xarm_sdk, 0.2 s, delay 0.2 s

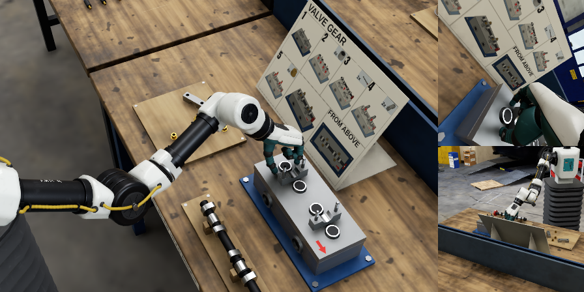R 571 -550 93, -18 -27 -95, 83 -56 0, 30, tips 15 16 124, 15 78 125, 6 44 70, -10 41 62, -22 40 56. Base. Camera -272 -834 1197, 56 31 -76, 49 -87 0
arm.set_servo_cartesian([570.7, -549.6, 92.7, 179.9, 18.7, 55.9])
arm.set_gripper_position(262)
arm.move_thumb(14.6, 16.4, 124.0)
arm.move_index(15.2, 77.8, 125.1)
arm.move_middle(6.1, 44.2, 69.6)
arm.move_ring(-9.7, 40.6, 61.9)
arm.move_little(-21.5, 39.9, 56.1)
base.move(0.0, 0.0, 0.0)

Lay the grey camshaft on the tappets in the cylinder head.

arm.set_servo_cartesian([570.7, -549.9, 136.1, 179.9, 18.6, 55.9])
arm.set_gripper_position(91)
arm.move_thumb(15.8, 32.0, 122.1)
arm.move_index(16.5, 63.9, 123.1)
arm.move_middle(6.3, 43.7, 69.8)
arm.move_ring(-9.7, 41.5, 61.5)
arm.move_little(-20.9, 40.0, 55.4)
